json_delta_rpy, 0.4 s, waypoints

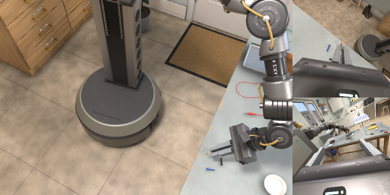R 469 -97 407, -10 99 -10, 98 8 -20, 110. L 468 587 45, 26 -70 -67, -94 -34 0, 7. Camera 850 483 867, -52 -18 -84, -33 94 0

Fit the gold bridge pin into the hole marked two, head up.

{"right": {"position": {"x": -0.1, "y": 0.0, "z": -0.3}}, "left": {"position": {"x": 0.0, "y": 0.0, "z": 8.0}, "rotation": {"roll": 0.0, "pitch": 0.1, "yaw": -0.1}, "grip": 0.00}}
